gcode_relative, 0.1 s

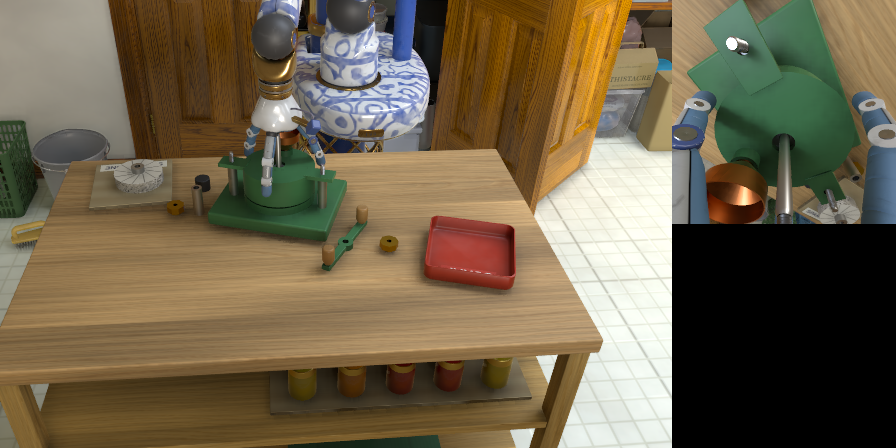R 505 -178 97, -1 0 -100, 24 -97 0, 142, tips 0 -82 147, 71 41 146, -71 41 147. Base. Camera 1601 -176 761, -80 8 -59, 8 100 2

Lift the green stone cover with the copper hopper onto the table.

G91 G1 X0.3 Y0.0 Z-0.6 A0.0 B0.0 C0.0 S130.3
M100 (thumb) 0.0 4.9 0.0
M100 (index) -4.4 -2.7 0.1
M100 (middle) 4.3 -2.6 0.0
